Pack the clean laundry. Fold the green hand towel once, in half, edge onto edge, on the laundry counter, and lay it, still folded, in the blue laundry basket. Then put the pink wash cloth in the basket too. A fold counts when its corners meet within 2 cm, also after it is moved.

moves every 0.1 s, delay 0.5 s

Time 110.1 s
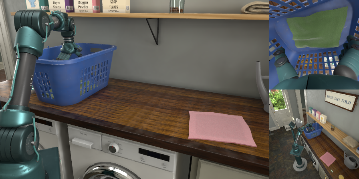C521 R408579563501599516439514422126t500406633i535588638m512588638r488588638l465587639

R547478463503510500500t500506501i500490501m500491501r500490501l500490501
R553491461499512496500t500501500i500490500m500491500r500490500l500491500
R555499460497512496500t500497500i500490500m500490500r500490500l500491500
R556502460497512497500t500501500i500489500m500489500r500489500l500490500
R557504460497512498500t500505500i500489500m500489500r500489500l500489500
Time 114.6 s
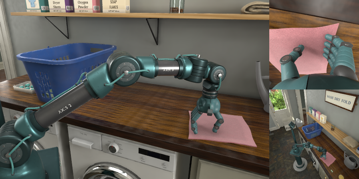C521 R579626448498600500403499524060t500459644i535538647m512538646r488538647l465538647

R500504500
R500505500
R500505500
hold
R500504500t500502500i500498500m500498500r500498500l500498500
R500503500t500505500i500495500m500495500r500495500l500495500
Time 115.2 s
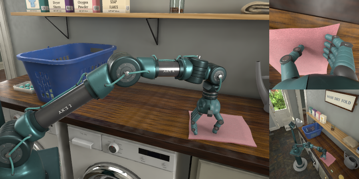C521 R579627448499600500403499524060t500459644i535538647m512538646r488538647l465538647

hold
Rt500505500i500495500m500495500r500495500l500495500
Rt500505500i500495500m500495500r500495500l500495500
Rt500505500i500495500m500495500r500495500l500495500
Rt500505500i500495500m500495500r500495500l500495500
Rt500505500i500495500m500495500r500495500l500495500
Rt500505500i500495500m500495500r500495500l500495500
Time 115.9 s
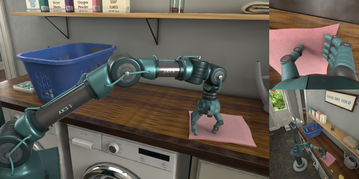C521 R579627448498600500403498524055t500461644i535535647m512535646r488535647l465535647

Rt500505500i500495500m500495500r500495500l500495500
Rt500505500i500495500m500495500r500495500l500495500
Rt500506500i500495500m500495500r500495500l500495500
Rt500506500i500495500m500495500r500495500l500495500
Rt500506500i500495500m500495500r500495500l500495500
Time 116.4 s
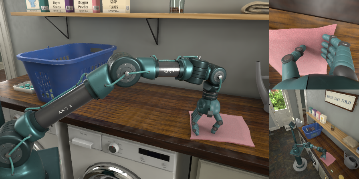C521 R579627448498600500403498524046t500465645i535530647m512530646r488530647l465531647

Rt500506500i500495500m500495500r500495500l500495500
Rt500506500i500495500m500495500r500495500l500495500
Rt500506500i500495500m500495500r500495500l500495500
Rt500506500i500495500m500495500r500495500l500495500
Rt500506500i500495500m500495500r500495500l500495500
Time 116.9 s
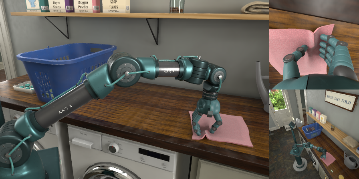C521 R579627448498600500403499524035t500471645i535524647m512524646r488524647l465525647

Rt500506500i500495500m500495500r500495500l500495500
R500503500t500506500i500495500m500495500r500494500l500495500
Rt500507499i500495500m500495500r500494500l500495500
Rt500507499i500495500m500494500r500494500l500495500
Rt500507499i500495500m500494499r500493499l500495500
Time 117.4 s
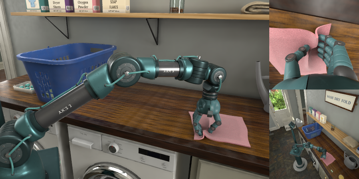C521 R579627448499600500403499524023t500477645i535518647m512518647r488519647l465519647

Rt500507499i500495500m500494499r500493499l500495500
Rt500507499i500495500m500494499r500493499l500495500
Ri500495500m500495500l500495500
Rt500506500i500495500m500495500r500494500l500495500
Rt500502500i500495500m500495500r500494500l500495500
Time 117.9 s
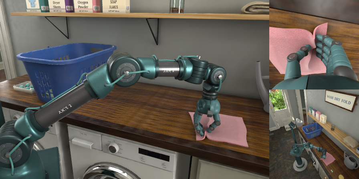C521 R579627448499600500403499524013t500482645i535511647m512513647r488514647l465513647

Rt500501499i500495500m500494500r500494500l500494500
Rt500504499i500499500m500498499r500497499l500499500
Rt500514494i500497498m500495497r500494497l500496498
R501503499t500523489i500494496m500492495r500491495l500493496
Rt500529485i500491495m500488495r500488494l500490495
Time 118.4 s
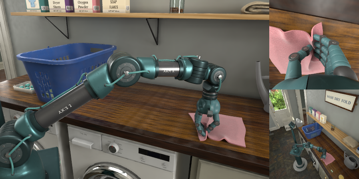C521 R579627448499600500403499524003t500486645i535505647m512507647r488508647l465507647

R500503500t500527485m500488495
Ri500496498l500496498
R499504500t500525486
hold
hold
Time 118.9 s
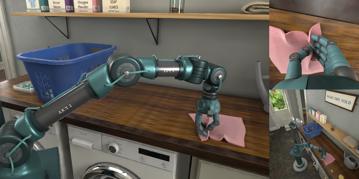C521 R579627448499600500403499524000t500488645i535498645m512506647r488506647l465500645

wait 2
R497492499500500499500
R494478499501500497500
R489461499502500494500
R486450500502500492500
R482445503502499492500
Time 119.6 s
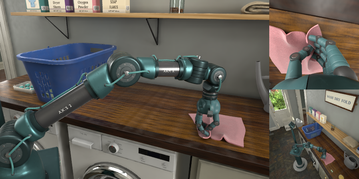C521 R579627448499600500403499524000t500489645i535494642m512507647r488506647l465495643

R480446506502497493500
R476445508502496493500
R475448510501496494500
R473448513501495494500
R472449514502495494500
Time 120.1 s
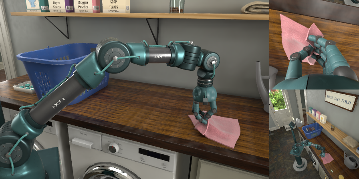C521 R575610448508600502403507524000t500490644i535493642m512507647r488507647l465495643

R472449514502495493500
R472450514502495493500
R472450514502495493500
R472449514503495492500
R473451514503495492500
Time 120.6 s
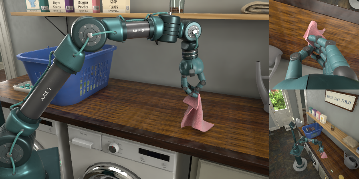C521 R562582453520598506403518517000t500490644i535493642m512507647r488506647l465495643

R475455512503496492500
R481466509502497494500
R488477506502498496500
R495490504
R498496501
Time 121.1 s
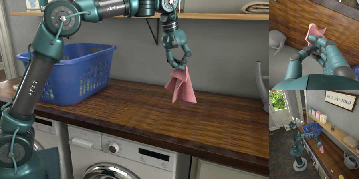C521 R548556461532594512405531510000t500490644i535493642m512507647r488506647l465495643

hold
hold
R500500500
hold
hold
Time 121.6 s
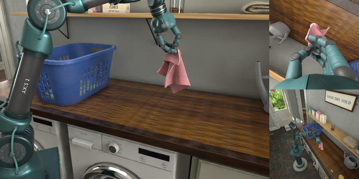C521 R541543465539591517408538507000t500490644i535493642m512507647r488506647l465495643

hold
hold
hold
hold
hold
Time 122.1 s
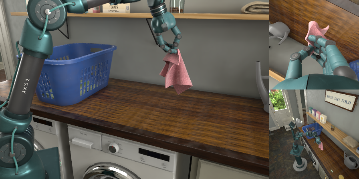C521 R541543464539591517408538507000t500490644i535493642m512507647r488506647l465495643

hold
hold
hold
hold
hold
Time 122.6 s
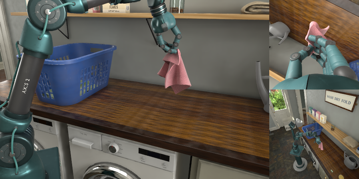C521 R541543464539591517408538507000t500490644i535493642m512507647r488506647l465495643

hold
hold
hold
hold
hold
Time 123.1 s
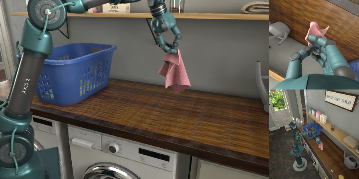C521 R541543464539591517408538507000t500490644i535493642m512507647r488506647l465495643

hold
hold
hold
hold
hold
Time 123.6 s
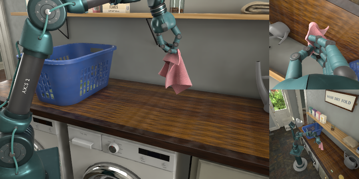C521 R541543464539591517408538507000t500490644i535493642m512507647r488506647l465495643

hold
hold
hold
hold
hold
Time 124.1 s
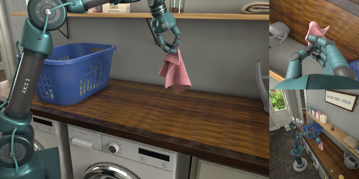C521 R541543464539591517408538507000t500490644i535493642m512507647r488506647l465495643

hold
hold
hold
hold
hold
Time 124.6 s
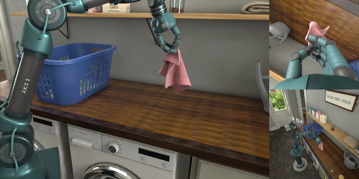C521 R541543464539591517408538507000t500490644i535493642m512507647r488506647l465495643

hold
hold
hold
hold
hold
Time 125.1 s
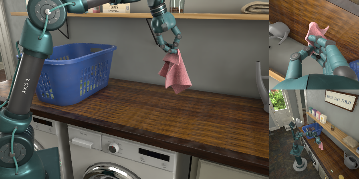C521 R541543464539591517408538507000t500490644i535493642m512507647r488506647l465495643

hold
hold
hold
hold
hold
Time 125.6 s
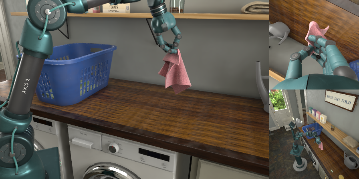C521 R541543464539591517408538507000t500490644i535493642m512507647r488506647l465495643

hold
hold
hold
hold
hold
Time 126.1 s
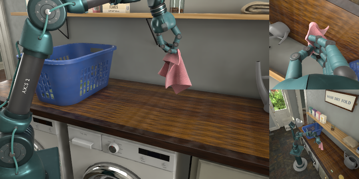C521 R541543464539591517408538507000t500490644i535493642m512507647r488506647l465495643

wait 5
R491493505500498499500
R480485511501496497500
R468475518502494496500
R461469522503493495500
R455465525503492495500
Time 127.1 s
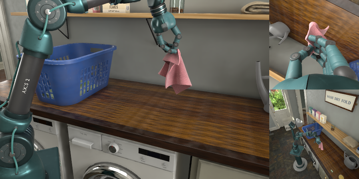C521 R541543464539591517408538507000t500490644i535493642m512507647r488506647l465495643

R453463526504492494500
R453463527505492494500
R452462527506491494500
R451463528506491495500
R452464527507491495500
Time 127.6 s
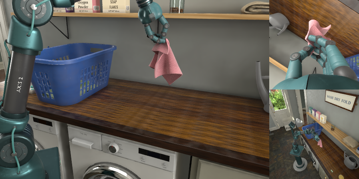C521 R527532472543588523410544500000t500490644i535493642m512507647r488506647l465495643

R451467529507491496500
R450472531507490498500
R449479534506489499500
R447484536505488500500
R446491539504488501500
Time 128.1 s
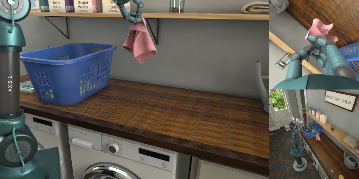C521 R502512487547580537416553491000t500490644i535493642m512507647r488506647l465495643

R447496539503487501500
R447498539502487501500
R447499540501487502500
R446500541501487502500
R447500541502487502500
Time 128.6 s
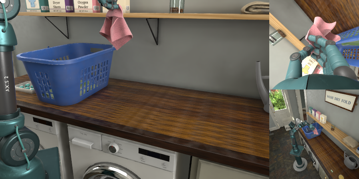C521 R475500504541574553420557482000t500490644i535493642m512507647r488506647l465495643

R446501540502487502500
R446503541501487502500
R447504541501488503500
R449507540501488505500
R448510541501487506500
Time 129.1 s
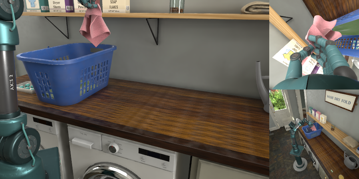C521 R448499525526573563425556466000t500490644i535493642m512507647r488506647l465495643

R450514541500487505500
R455524540498489502500
R463535539495490499500
R475547535492493497500
R489556530490496496500
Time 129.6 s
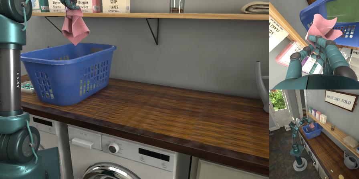C521 R420501545508573568431553451000t500491644i535493642m512508648r488507647l465495643

R497560524489498495500
R503562521488498494500
R506563519487498495500
R507563519487498497500
R507562518488498499500
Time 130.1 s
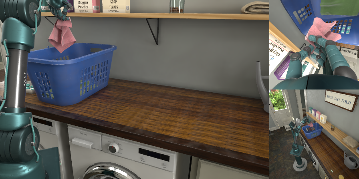C521 R401518565497579561440547436000t500491644i535493642m512508648r488507647l465495643

R507562516488498499500
R503556507489498499500
R498549498489498499500
R495543489490498500500
R493543485490498500500
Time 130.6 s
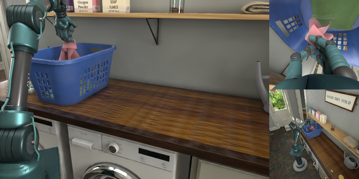C521 R403551575501591542446536424000t500491644i535493642m512508648r488507647l465495643

R492539482491498500500
R491539481491498500500
R492535480492499500500
R491533480493500500500
R491530479494500500500
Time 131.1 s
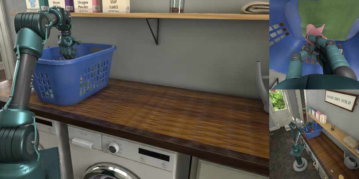C521 R403580574500598522449519416000t500492644i535493642m512509648r488507647l465495643

R491529479494500500500
R491529480494500500500
R491528482495500500500
R493525485497500500500
R495522488498500500500
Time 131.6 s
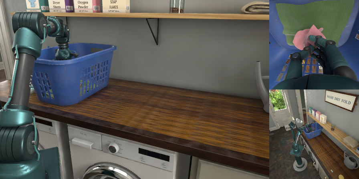C521 R398597565500600510450508414000t500492644i535493642m512509649r488507647l465495643

R497519491498500500500
R497516493
R498510495
hold
R500500500
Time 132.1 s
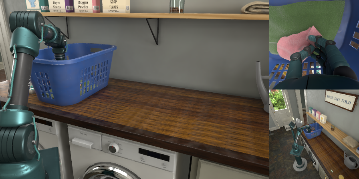C521 R394611555500600502450502413000t500492644i535493642m512509649r488507648l465495643

hold
hold
Rt500511493i500509503m500494496r500495497l500509502
Rt500490499i500521504m500510498r500512499l500525504
Rt500476501i500533504m500522499r500522499l500531504
Rt500473501i500526502m500520498
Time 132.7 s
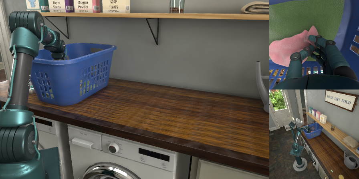C521 R393617553500600500450500413000t500492644i535493642m512509649r488507648l465495642

Rt500476501i500517501m500516499r500517500l500516501
Rt500486500i500513500m500509499l500512500
Rm500505500l500508500
hold
Ri500503500
Rt500499500
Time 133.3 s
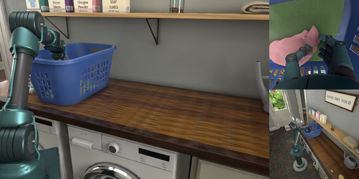C521 R393617553500600500450500413033t500475644i535522646m512527647r488526647l465524647

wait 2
R501491502t500496500i500504500m500503500r500504500l500503500
R502482504t500498500i500502500m500502500r500502500l500502500
R506476507t500495500i500505500m500505500r500505500l500505500
R510476509500499500500t500492500i500507500m500507500r500507500l500507500
R517477512501497500500t500489500i500510500m500510500r500510500l500510500
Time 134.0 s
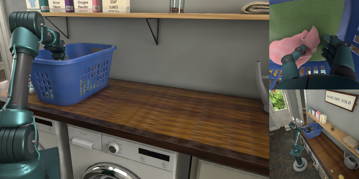C521 R393617553500600500450500413050t500465644i535533646m512533646r488533647l465533647

R523478516501496500500t500487500i500511500m500511500r500512500l500511500
R526481517501495500500t500487500i500512500m500512500r500512500l500512500
R526483517502496500500t500486500i500512500m500512500r500512500l500512500
R521487514502497500500t500486500i500512500m500512500r500512500l500512500
R515492510501498500500t500487500i500512500m500512500r500512500l500512500
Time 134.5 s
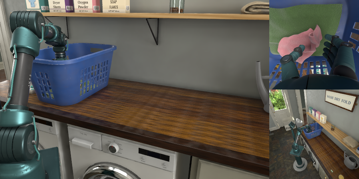C521 R396607556500600501451501413060t500460644i535539646m512539646r488539647l465539647

R507496505t500486500i500511500m500511500r500512500l500512500
Rt500487500i500512500m500512500r500512500l500510500
Rt500488500i500507500m500507500r500508500l500507500
Ri500506500m500506500r500507499l500507499
Rt500496501i500505500m500504500r500504500l500505500
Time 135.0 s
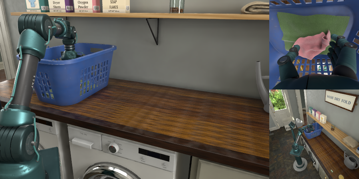C521 R408598564500600503457503410094t500444645i535556647m512556647r488556647l465556647

Rt500495500
Rm500502500l500502500
R500499500
R500490499502500500500
R499479498505502500500
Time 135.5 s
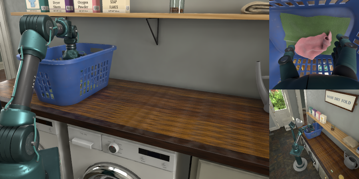C521 R410597565500600503458503409124t500429645i535570647m512570647r488571647l465570647

R498465496508503499500
R498457494509504500500
R498451492510505500500
R499452492510505500500
R498450490511505500500t500501500
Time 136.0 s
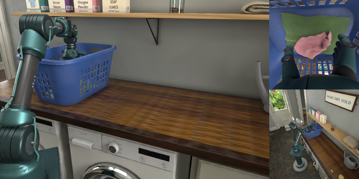C521 R409595564500600505458505410126t500424645i535574647m512573647r488573647l465573647

R499450489510504501500
R500450487510504503500
R501452487510504505500
R501453486509503506500
R500457487508502506500
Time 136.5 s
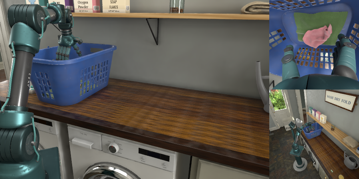C521 R409572561501598522451520415126t500424645i535574647m512573647r488573647l465573647

R500466490507502505500
R500477493505501504500
R500488497
hold
R500500500500500500500
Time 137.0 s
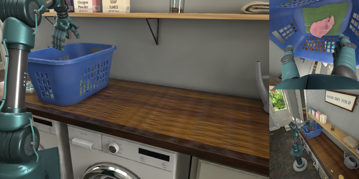C521 R408546555497592539443530423126t500425645i535574647m512573647r488573647l465573647

hold
hold
hold
hold
hold
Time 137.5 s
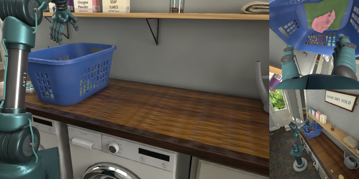C521 R408537553494589544441532426126t500425645i535574647m512573647r488573647l465573647

hold
hold
hold
hold
hold
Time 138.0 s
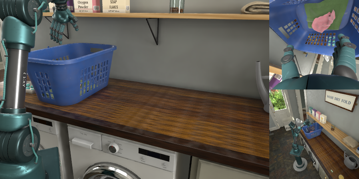C521 R408537553494589544441532426126t500425645i535574647m512573647r488573647l465573647

hold
hold
hold
hold
hold
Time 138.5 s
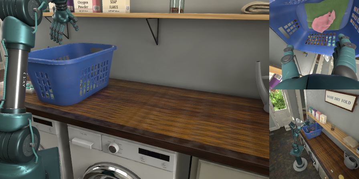C521 R408537553494589544441532426126t500425645i535574647m512573647r488573647l465573647

done
